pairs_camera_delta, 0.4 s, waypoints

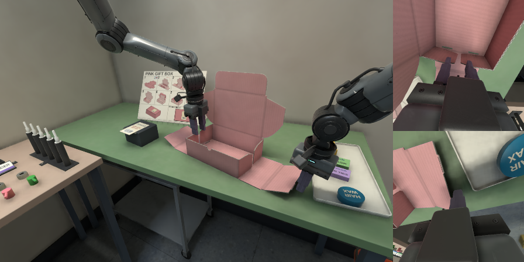R 304 158 562, -3 85 52, 73 38 -58, 0. L 10 -7 831, 11 87 48, -68 42 -60, 37. Base. Camera 445, -7 -89 -44

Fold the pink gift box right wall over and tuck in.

R: position x=+0 y=+15 z=+5 rotation rx=+0.9 ry=-0.4 rz=+0.4 grip=+1 | L: position x=-3 y=+13 z=+1 rotation rx=-0.5 ry=-0.1 rz=+0.5 grip=+3
